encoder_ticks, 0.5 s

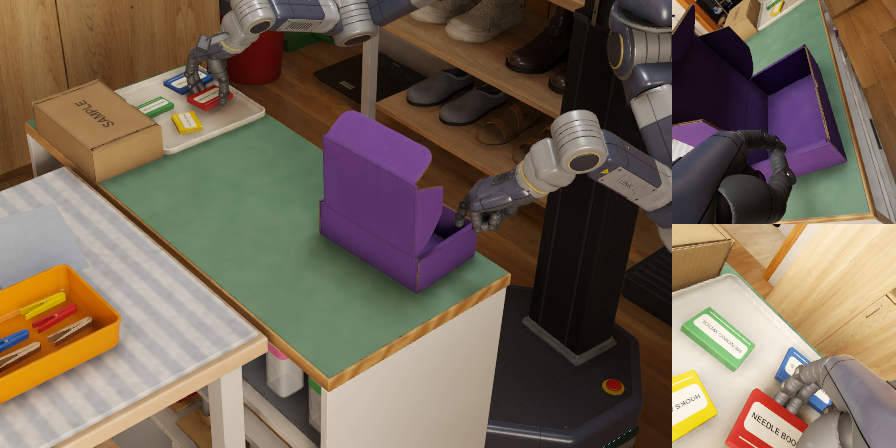R joints 54 57 -59 82 11 -104 74, 525 -459 864, 0 0 -100, 25 -97 0, 50, tips 15 11 124, 24 77 125, 7 77 125, -10 40 62, -21 40 56. L joints 63 58 -50 97 82 -102 -40, 443 278 939, -2 3 -100, -47 88 4, 0, tips 33 -78 94, 29 -110 121, 5 -41 63, -10 -38 59, -22 -37 55. Torso joints 509. Base. Camera 1424 1235 1954, -47 -65 -59, -82 57 1
2662,2692,1379,2977,2176,866,2894,50,15,11,124,24,77,125,7,77,125,-10,40,62,-21,40,56,2764,2709,1476,3157,2986,886,1598,0,33,-78,94,29,-110,121,5,-41,63,-10,-38,59,-22,-37,55,509,0,0,2048

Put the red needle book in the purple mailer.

2643,2775,1424,2989,2223,788,2867,35,16,23,123,23,70,124,6,70,124,-10,40,58,-21,40,53,2764,2710,1477,3158,2987,885,1599,0,33,-78,94,29,-109,121,5,-41,63,-10,-38,59,-22,-37,55,508,0,0,2048
